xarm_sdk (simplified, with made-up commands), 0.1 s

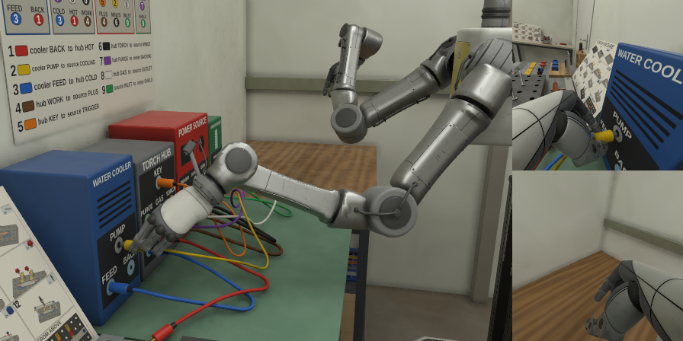R 504 -441 293, 37 21 -91, 43 -90 -3, 18, tips 15 27 134, 16 75 136, 7 47 80, -11 43 71. L 736 635 128, 69 -5 -72, -6 -100 2, 4, tips 16 -36 134, 17 -64 135, 7 -48 68, -11 -47 60. Base. Camera 330 1410 507, 22 -94 -27, -97 -23 0
right.set_servo_cartesian([504.5, -440.8, 293.1, -178.1, -24.9, 25.0])
right.set_gripper_position(144)
right.move_thumb(14.8, 27.4, 133.8)
right.move_index(16.4, 75.4, 135.5)
right.move_middle(6.7, 46.9, 80.3)
right.move_ring(-10.5, 43.3, 71.3)
left.set_servo_cartesian([736.4, 635.2, 128.5, 178.6, -43.5, -2.3])
left.set_gripper_position(29)
left.move_thumb(16.3, -36.4, 133.7)
left.move_index(17.0, -64.3, 134.7)
left.move_middle(7.3, -48.2, 67.8)
left.move_ring(-10.9, -47.0, 60.4)
base.move(0.0, 0.0, 0.0)

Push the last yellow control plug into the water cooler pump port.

right.set_servo_cartesian([504.4, -440.8, 293.1, -178.1, -24.9, 25.0])
right.move_thumb(14.6, 27.5, 133.8)
right.move_index(16.0, 75.5, 135.9)
right.move_middle(6.7, 47.0, 80.0)
right.move_ring(-10.5, 43.3, 71.1)
left.set_servo_cartesian([738.5, 636.3, 127.8, 178.6, -43.5, -2.3])
left.set_gripper_position(0)
left.move_thumb(19.9, -71.2, 117.2)
left.move_index(23.1, -31.4, 118.4)
left.move_middle(7.2, -48.2, 67.7)
left.move_ring(-10.9, -47.1, 60.4)
base.move(0.1, 0.1, 0.0)
